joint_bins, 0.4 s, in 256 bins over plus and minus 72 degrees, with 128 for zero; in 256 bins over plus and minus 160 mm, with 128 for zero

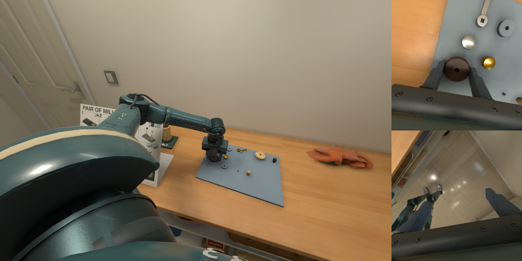R joints 135 4 110 77 41 83 110, 390 -546 1254, 0 0 -100, 0 -100 0, 110. L joints 74 59 -97 93 -110 66 70, 487 356 910, 15 9 -98, 51 -86 0, 49. Torso joints 498. Base. Head 47 37. Camera 89 63 1440, 55 58 -60, 73 -68 0

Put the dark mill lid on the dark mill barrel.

128 128 128 128 128 128 128 255 134 136 132 135 132 136 124 100 128 128 128 128 128 128
